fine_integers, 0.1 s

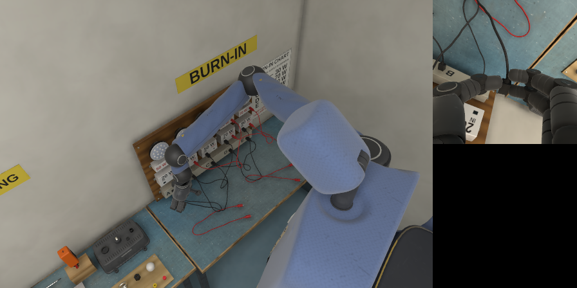R 706 -73 181, 21 0 -98, -27 96 -6, 8, tips 0 -15 159, 15 14 158, -15 16 161. Base. Camera 8 395 1424, 47 -50 -73, -78 -61 -8
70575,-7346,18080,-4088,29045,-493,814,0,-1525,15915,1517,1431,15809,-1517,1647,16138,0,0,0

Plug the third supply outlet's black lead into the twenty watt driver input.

75605,-8479,17304,-1483,29237,-787,0,0,-68,15000,1517,835,15499,-1517,71,15374,2,1,-4
